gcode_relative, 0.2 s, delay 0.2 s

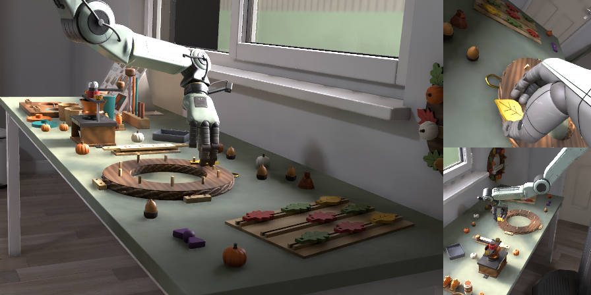R 573 -139 41, 0 0 -100, -54 -84 0, 45, tips 19 24 149, 30 88 150, 8 88 150, -13 48 73. Base. Camera -477 -1232 380, 70 69 -20, 71 -70 5

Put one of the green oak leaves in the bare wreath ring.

G91 G1 X-0.2 Y-1.8 Z18.6 A0.0 B0.0 C0.2 S52.2
M100 (thumb) 0.1 -4.3 0.5
M100 (index) 0.0 4.9 0.0
M100 (middle) 0.0 3.8 0.0
M100 (ring) 0.0 -0.8 3.2
